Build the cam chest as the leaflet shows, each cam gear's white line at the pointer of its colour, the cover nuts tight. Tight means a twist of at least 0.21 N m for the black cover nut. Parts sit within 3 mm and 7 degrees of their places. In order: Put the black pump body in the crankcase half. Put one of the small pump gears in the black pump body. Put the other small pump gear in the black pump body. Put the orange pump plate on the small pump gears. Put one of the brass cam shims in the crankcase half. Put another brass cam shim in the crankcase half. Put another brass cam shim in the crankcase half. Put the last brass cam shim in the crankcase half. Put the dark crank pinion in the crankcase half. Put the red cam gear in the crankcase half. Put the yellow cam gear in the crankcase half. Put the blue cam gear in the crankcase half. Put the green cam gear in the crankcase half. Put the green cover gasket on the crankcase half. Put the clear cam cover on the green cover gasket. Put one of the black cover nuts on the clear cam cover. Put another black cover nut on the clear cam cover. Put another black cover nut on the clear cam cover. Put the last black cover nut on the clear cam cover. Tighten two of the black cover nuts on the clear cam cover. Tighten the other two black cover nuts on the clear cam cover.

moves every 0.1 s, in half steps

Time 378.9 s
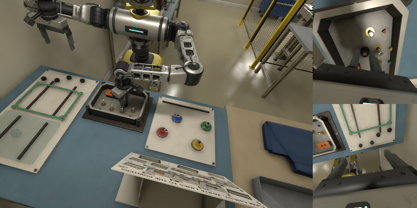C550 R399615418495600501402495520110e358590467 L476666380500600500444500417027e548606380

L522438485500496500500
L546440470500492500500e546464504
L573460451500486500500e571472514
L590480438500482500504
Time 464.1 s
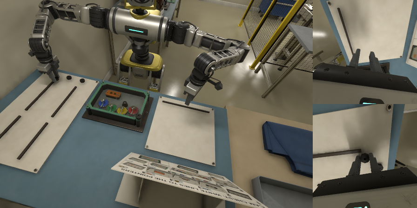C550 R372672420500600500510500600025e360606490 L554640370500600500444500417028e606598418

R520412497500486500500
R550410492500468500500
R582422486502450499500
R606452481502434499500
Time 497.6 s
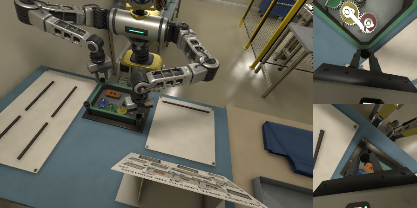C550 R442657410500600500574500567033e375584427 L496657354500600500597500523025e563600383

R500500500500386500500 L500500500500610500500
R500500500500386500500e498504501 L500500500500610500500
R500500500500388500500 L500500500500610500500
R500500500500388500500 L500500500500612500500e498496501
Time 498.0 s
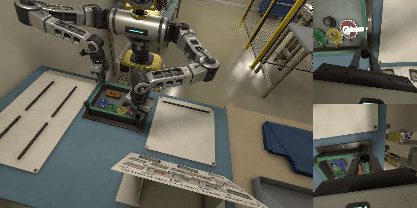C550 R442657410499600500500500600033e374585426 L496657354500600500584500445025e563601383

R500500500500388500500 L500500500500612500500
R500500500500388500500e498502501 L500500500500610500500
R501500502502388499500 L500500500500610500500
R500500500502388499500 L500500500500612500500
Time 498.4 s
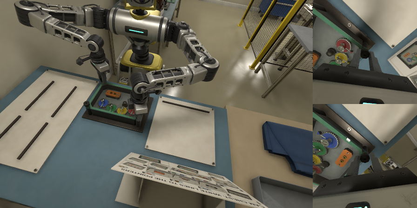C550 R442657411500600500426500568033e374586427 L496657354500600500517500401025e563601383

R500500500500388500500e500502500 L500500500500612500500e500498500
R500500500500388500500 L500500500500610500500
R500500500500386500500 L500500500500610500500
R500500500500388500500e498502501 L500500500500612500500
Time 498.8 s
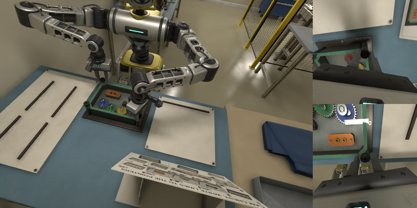C550 R442657410500600500400500491033e374587427 L496657354500600500439500420025e563601383

R500500500500388500500e500496500 L500500500500612500500e500496500
R500500500500394500500 L500500500500610500500
R500502500500428500500 L500500500500610500500
R500502500500466500486 L500498500500612500500
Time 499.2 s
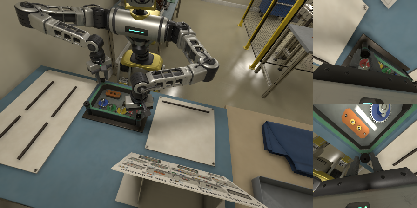C550 R442657410500600500431500428033e374587427 L496657354500600500401500490025e563601383

R500500500500494500500 L500498500500612500500e500498500
R500500500500514500500 L500498500500610500500
R501500502500552500500 L500498500500610500500
R501500502500586500492 L500498500500604500500e500498500
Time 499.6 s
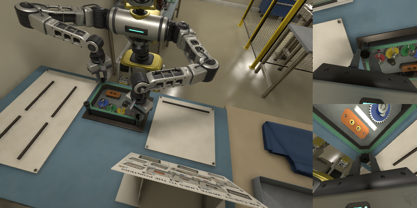C550 R442657410500600500427500431025e374587426 L496657354500600500418500558025e563601383

R501500502500602500500e503492501 L500498500500566500500
R501500502500606500500 L500498500500524500500
R501500502500606500500
R501500502500606500500
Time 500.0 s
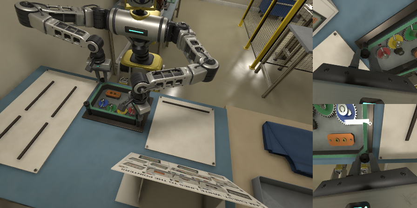C550 R442657410500600500400500500025e374587427 L496657354500600500447500585025e563601383

R501500502500606500500e502494499
R501500502500606500500
R501500502500606500500
R501500502500608500500e500494500
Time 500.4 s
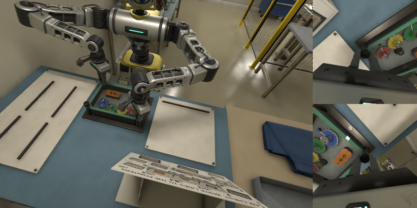C550 R442657410500600500436500577025e374586426 L496657354500600500447500585025e563601383

R501498502500606500500
R501498502500606500500
R501498502500606500500e501492502
R501498502500606500500
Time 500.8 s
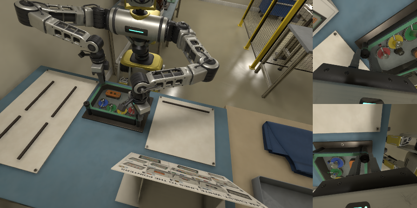C550 R442657410500600500509500600025e374585427 L496657354500600500447500585025e563601383

R501498502500606500500
R500498500500606500500
R500498500500606500500e502496499
R500498500500606500500
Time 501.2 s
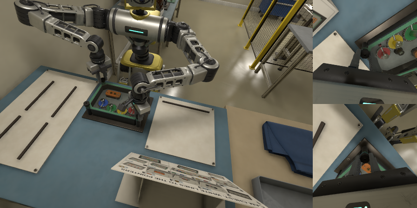C550 R442657410500600500577500564025e374584427 L496657354500600500447500585025e563601383

R500498500500606500500e504490500
R500498500500608500500
R500498500500606500500
R500498500500606500500
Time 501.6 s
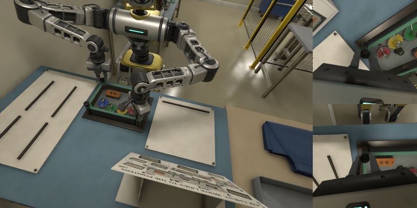C550 R442657410500600500600500500025e375583427 L496657354500600500447500585025e563601383

R500498500500606500500e504488500
R500498500500606500500
R500498500500606500500
R500498500500606500500
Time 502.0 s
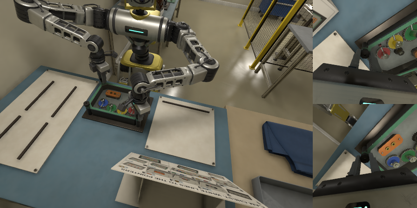C550 R442657410500600500571500430025e375582427 L496657354500600500447500585025e563601383

R500498500500606500500
R500498500500600500500e504488500
R500498500500564500500
hold
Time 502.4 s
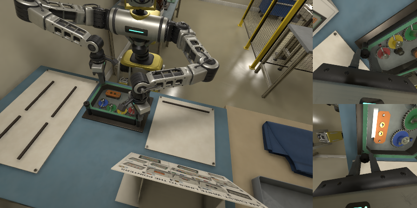C550 R442658410500600500504500400025e375581427 L496657354500600500447500585025e563601383

R500498500500504500500
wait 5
R500496500 L500496500
hold
hold
R500496500500496500514 L500496500500496500514
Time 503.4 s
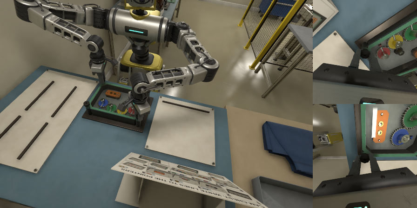C550 R442658410500600500502500400025e375581427 L496657354500600500447500585025e563601383

R500496500500484500508 L500498500500486500508
R501498502500448500500 L500498500500448500500
R501502502500410500500 L500502500500410500500
R500502500500392500500e497510499 L500502500500392500500e500496500
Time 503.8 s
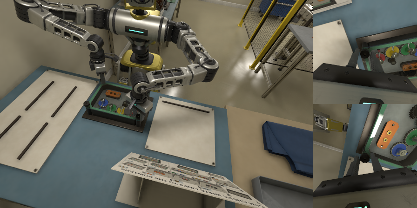C550 R442657410500600500547500412033e375582427 L496657354500600500415500552033e563601383

R500500500500388500500 L501500502500388500500
R500500500500388500500e502502499 L500500500500388500500
R500500500500388500500 L500500500500388500500
R500498500500388500500e500502500 L500500500500388500500e500496500
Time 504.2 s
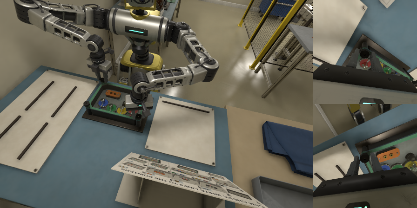C550 R442657410500600500597500475033e375583427 L496657354500600500404500472033e563601383

R500500500500388500500 L500500500500388500500
R500500500500386500500 L500500500500386500500
R500500500500386500500e500502500 L500500500500386500500e500498500
R500500500500388500500 L500500500500388500500
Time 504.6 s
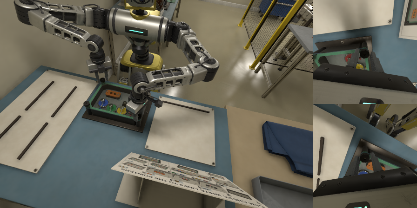C550 R442657410500600500583500555033e375584427 L496657354500600500456500410033e563601383

R500500500500388500500 L500500500501388502500
R500500500500388500500e497506499 L500500500501388502500e499498498
R500500500500388500500 L500500500500388500500
R500500500500388500500e498500501 L500500500500388500500
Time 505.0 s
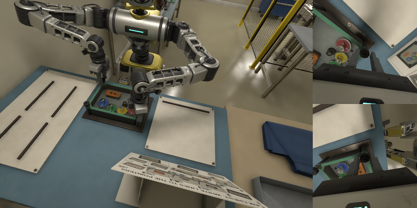C550 R442657410499600500516500599033e374585426 L496657354500600500537500407033e563600383

R500500500500388500500 L500500500500388500500
R500500500500386500500 L500498500500388500500e498496501
R500500500500386500500 L500500500500386500500
R500500500500388500500e498502501 L500500500501386502500
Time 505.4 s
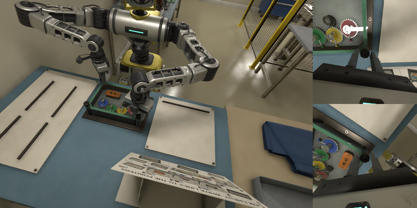C550 R442657410500600500446500584033e374586426 L496657354500600500589500455033e562600383

R500500500500388500500 L500500500501388502500
R500500500500388500500e498502501 L500500500500388500500e500494500
R500500500502388499500 L500500500500388500500
R500500500500388500500 L500500500500388500500
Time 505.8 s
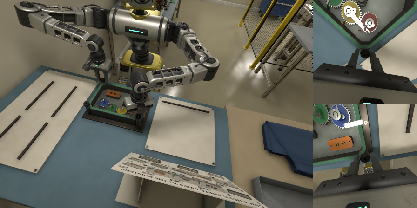C550 R442657410500600500400500506033e374587427 L496657354500600500589500545033e563600383

R500500500500388500500e500500500 L500500500500388500500e500498500
R500500500500388500500 L500500500500388500500
R500500500500394500500 L500500500500394500500
R500500500500428500500 L500500500500428500500
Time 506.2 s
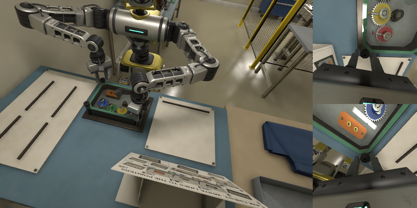C550 R442657410500600500425500434033e373588427 L496657354500600500531500595033e562600383

R500500500500466500486 L500500500500466500486
R500500500500494500500 L500500500500494500500
R500500500500514500500 L500500500500514500500e500496500
R500500500500550500500e504490500 L500500500500552500500
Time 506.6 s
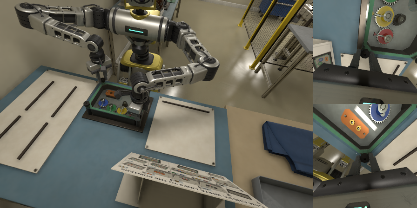C550 R442657410500600500424500435025e373588427 L496657354500600500532500595025e562600383

R501500502500586500500 L500500500500586500492e500496500
R501500502500602500492 L500500500500602500500
R501500502500606500500 L500500500500606500500
R501500502500606500500 L500500500500606500500
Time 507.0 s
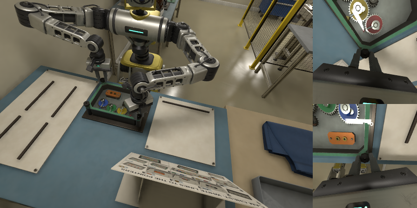C550 R442657410500600500400500504025e374587427 L496657354500600500588500547025e563600383

R501500502500606500500e502494499 L500500500500606500500e500498500
R501500502500604500500 L500500500500606500500
R501500502500604500500 L500500500500606500500
R503500501500606500500 L500500500500606500500
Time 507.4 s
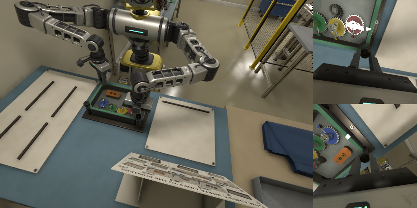C550 R442657410500600500431500573025e374586427 L496657354500600500596500471025e563600383

R503500501500606500500e501496497 L500500500500606500500e501496497
R503500501500606500500 L500500500500606500500
R503500501500606500500e500492500 L500500500500606500500
R503500501499604498500 L500500500500606500500
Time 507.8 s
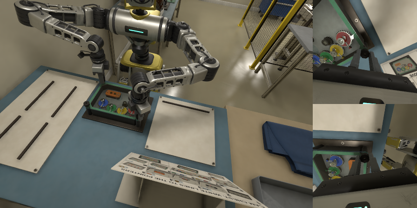C550 R442657410499600500502500600025e374585426 L496657354500600500548500412025e563600383

R503500501499604498500 L500500500500606500500
R503500501500606500500e502490499 L500500500500606500500e499496496
R502500499500606500500 L500500500500606500500
R502500499500606500500 L500500500500606500500
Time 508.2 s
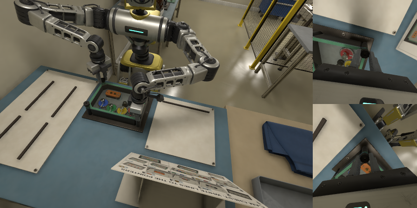C550 R442657410500600500565500576025e375584426 L496657354500600500481500402025e563600383

R502500499500606500500 L500500500500606500500
R502500499500604500500e500496500 L500500500500606500500e497498499
R502500499500604500500 L500500500500606500500
R502500499500606500500 L500500500500606500500
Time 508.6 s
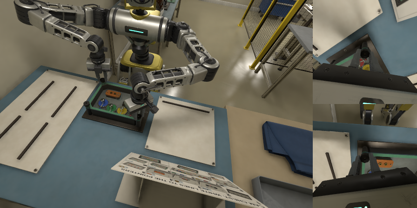C550 R442657410500600500600500499025e375584427 L496657354500600500412500452025e563601383

R502500499500606500500e502494499 L500500500500606500500
R502500499500604500500 L500500500500606500500
R500500500500604500500 L500500500500606500500e500496500
R500498500500606500500e504492500 L500500500500606500500
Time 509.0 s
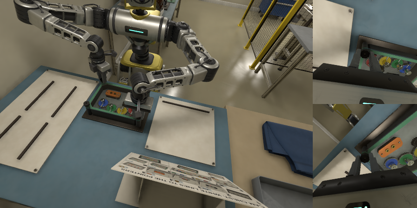C550 R442657410500600500571500430025e375583427 L496657354500600500404500528025e563601383

R500498500500606500500 L500500500500606500500
R500498500500606500500 L500500500500606500500
R500498500500598500500e504492500 L500500500500598500500
R500498500500562500500 L500500500500562500500
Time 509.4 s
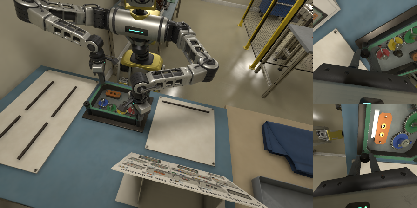C550 R442657410500600500507500400025e375582427 L496657354500600500447500585025e563601383

L500500500500524500500
hold
hold
R500498500500500500500
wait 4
R500500500500496500515 L500502500500496500515
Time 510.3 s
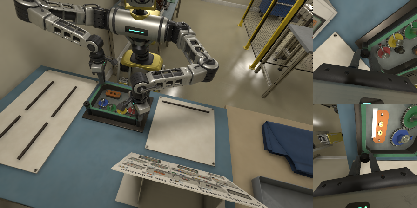C550 R442657410500600500502500400025e375581427 L496657354500600500451500587025e562601383

R500500500500486500508 L500502500500486500508
R500500500500452500500 L500502500500452500500e502496499
R500500500500418500500 L500500500500416500500
R500500500500400500500 L500500500500400500500
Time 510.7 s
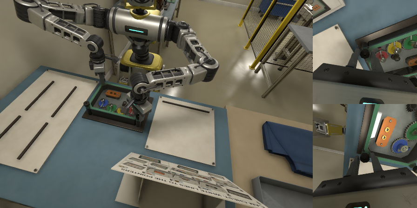C550 R442657410500600500527500404033e375582427 L496657354500600500431500572033e562601383

R500500500500396500500 L500500500500396500500e502500499
R500500500500396500500 L500500500500396500500
R500500500498396501500 L500498500500396500500
R500500500498396501500e502502499 L500500500500396500500e500496500
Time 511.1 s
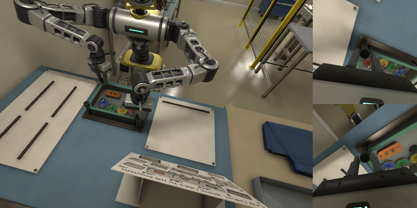C550 R442657410500600500590500457033e375583427 L496657354500600500400500495033e563601383

R501500502500396500500 L502500499500396500500
R501500502500396500500 L500500500500396500500
R500500500500396500500e500502500 L500500500500396500500
R500500500500396500500 L500500500500396500500
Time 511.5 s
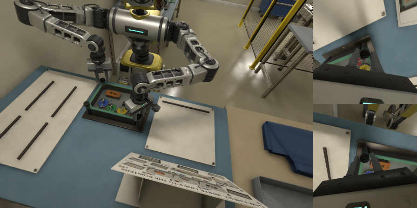C550 R442657411500600500597500523033e374584427 L496657354500600500425500433033e563601383

R500500500500396500500e498504501 L500500500500396500500e500494500
R500500500500396500500 L500500500500396500500
R499500498500396500500e500500500 L500500500500396500500
R499500498500396500500 L500500500502396499500
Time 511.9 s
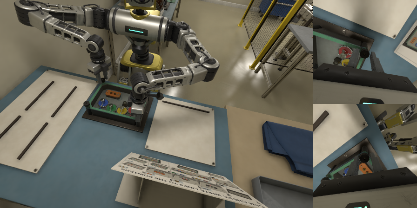C550 R442657410500600500545500589033e374585427 L496657354500600500503500400033e563601383

R500500500500396500500 L500500500502396499500
R500500500500396500500e498504501 L498500501500396500500e500496500
R500500500500396500500 L500500500500396500500
R501500502500396500500 L500500500500396500500
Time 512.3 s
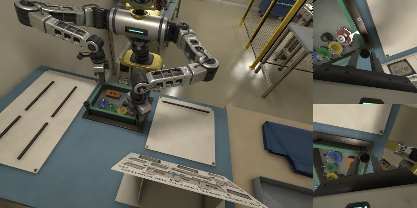C550 R442657410500600500470500595033e374586427 L496657354500600500571500430033e562600383

R500500500500396500500e500502500 L500500500500396500500
R500500500500396500500 L500500500500396500500e501496502
R500500500500396500500 L500500500500396500500
R500500500500396500500e500502500 L500500500500396500500
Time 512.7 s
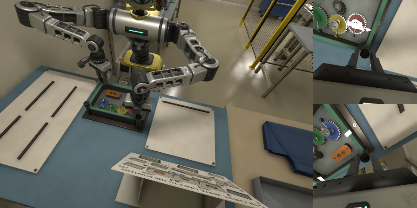C550 R442657410500600500417500556033e374587427 L496657354500600500599500490033e562600383

R500500500500402500500 L500500500500402500500
R500500500500432500500 L500500500500432500500
R500500500500468500486 L500500500500468500486
R500500500500494500500 L500500500500494500500
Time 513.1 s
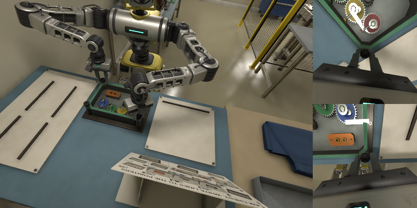C550 R443657410500600500400500500030e374587427 L496657354500600500588500547028e563601383

R502500499500514500500 L500500500498516501500
R502500499500552500500 L500500500498552501500e497496499
R502500499500586500492 L500500500500586500492
R500500500500604500500e502492499 L500500500500602500500
